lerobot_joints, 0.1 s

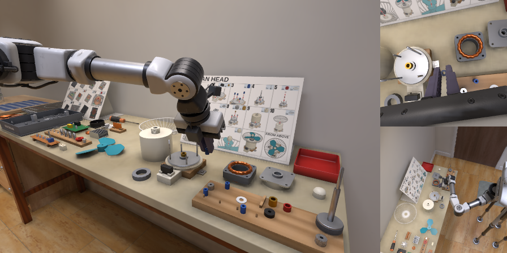R joints -47 91 97 119 122 78 -82, 769 -76 907, 50 5 -87, 9 -100 0, 11. Torso joints 659. Base. Camera 314 -320 1140, 79 52 -32, 54 -84 -3
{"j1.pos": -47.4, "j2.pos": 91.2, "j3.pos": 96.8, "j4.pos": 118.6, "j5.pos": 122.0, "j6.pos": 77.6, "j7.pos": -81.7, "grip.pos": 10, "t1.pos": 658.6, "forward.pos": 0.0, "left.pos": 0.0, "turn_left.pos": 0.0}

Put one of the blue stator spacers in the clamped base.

{"j1.pos": -49.8, "j2.pos": 92.6, "j3.pos": 94.7, "j4.pos": 114.3, "j5.pos": 119.4, "j6.pos": 76.6, "j7.pos": -77.8, "grip.pos": 0, "t1.pos": 658.6, "forward.pos": 0.1, "left.pos": -0.1, "turn_left.pos": 0.0}
